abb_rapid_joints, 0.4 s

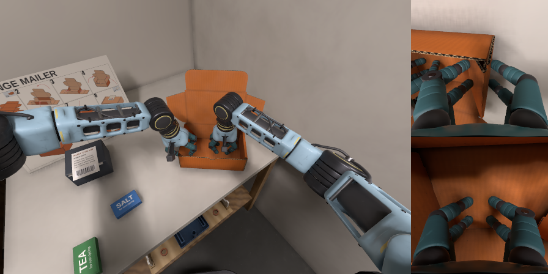R joints 55 20 -58 76 49 -94 -36, 554 -116 20, 10 -1 -100, 19 98 1, 22, tips 19 -17 131, 19 21 131, -19 19 131, -19 -19 131. L joints 92 24 -108 87 88 -54 -34, 536 28 52, 20 -24 -95, 17 96 -21, 30, tips 19 24 130, 19 -22 130, -19 -18 129, -19 23 130. Torso joints 646. Base. Head -6 48. Camera 130 -6 565, 66 -7 -74, -10 -100 0
T_ROB_R: MoveAbsJ [55.1,20.2,-57.6,75.9,49.4,-94.0,-35.9], vmax, fine, tool0;
T_ROB_R: g_MoveTo 22.4;
T_ROB_R: Set_thumb [18.5,-17.1,130.7];
T_ROB_R: Set_index [18.6,21.5,131.2];
T_ROB_R: Set_middle [-18.6,19.3,131.1];
T_ROB_R: Set_ring [-18.6,-19.4,131.0];
T_ROB_L: MoveAbsJ [91.5,24.3,-108.4,87.1,87.6,-54.4,-34.2], vmax, fine, tool0;
T_ROB_L: g_MoveTo 30.0;
T_ROB_L: Set_thumb [18.8,24.4,129.7];
T_ROB_L: Set_index [18.6,-21.8,129.7];
T_ROB_L: Set_middle [-18.6,-17.9,129.4];
T_ROB_L: Set_ring [-18.6,22.6,130.2];
Set_torso [646.2];
Set_base [0.0,0.0,0.0];
Set_head [-5.7,48.1];

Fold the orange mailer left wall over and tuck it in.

T_ROB_R: MoveAbsJ [54.5,20.3,-58.3,75.6,48.5,-92.9,-36.0], vmax, fine, tool0;
T_ROB_R: g_MoveTo 5.7;
T_ROB_R: Set_thumb [19.5,-16.0,130.6];
T_ROB_R: Set_index [18.6,11.7,130.2];
T_ROB_R: Set_middle [-18.6,19.4,131.2];
T_ROB_R: Set_ring [-18.6,-19.5,131.1];
T_ROB_L: MoveAbsJ [90.0,25.0,-108.4,86.5,87.5,-52.7,-35.5], vmax, fine, tool0;
T_ROB_L: g_MoveTo 2.8;
T_ROB_L: Set_thumb [18.8,13.2,127.9];
T_ROB_L: Set_index [18.6,-8.2,126.3];
T_ROB_L: Set_middle [-18.6,-4.1,125.1];
T_ROB_L: Set_ring [-18.6,6.7,125.8];
Set_torso [645.4];
Set_base [-0.1,-0.1,0.0];
Set_head [-5.7,48.0];
